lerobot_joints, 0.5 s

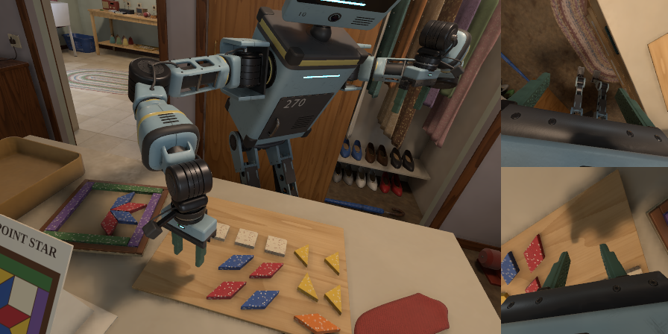R joints 121 80 -113 84 -87 72 64, 442 -586 842, 0 0 -100, -87 -50 0, 51. L joints 122 36 -66 114 107 -113 83, 406 149 1111, 0 0 -100, 0 -100 0, 110. Torso joints 416. Base. Camera 859 -741 1362, -69 49 -53, 52 85 11
{"right_j1.pos": 120.5, "right_j2.pos": 79.6, "right_j3.pos": -113.0, "right_j4.pos": 84.0, "right_j5.pos": -87.3, "right_j6.pos": 72.0, "right_j7.pos": 64.0, "right_grip.pos": 46, "left_j1.pos": 121.8, "left_j2.pos": 35.5, "left_j3.pos": -65.5, "left_j4.pos": 114.2, "left_j5.pos": 107.0, "left_j6.pos": -112.9, "left_j7.pos": 83.3, "left_grip.pos": 100, "t1.pos": 415.8, "forward.pos": 0.0, "left.pos": 0.0, "turn_left.pos": 0.0}

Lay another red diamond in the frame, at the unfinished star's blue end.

{"right_j1.pos": 116.1, "right_j2.pos": 63.3, "right_j3.pos": -111.6, "right_j4.pos": 71.8, "right_j5.pos": -83.4, "right_j6.pos": 69.7, "right_j7.pos": 78.3, "right_grip.pos": 46, "left_j1.pos": 121.8, "left_j2.pos": 35.5, "left_j3.pos": -65.5, "left_j4.pos": 114.3, "left_j5.pos": 107.0, "left_j6.pos": -112.9, "left_j7.pos": 83.3, "left_grip.pos": 100, "t1.pos": 416.1, "forward.pos": 0.0, "left.pos": 0.0, "turn_left.pos": 0.0}
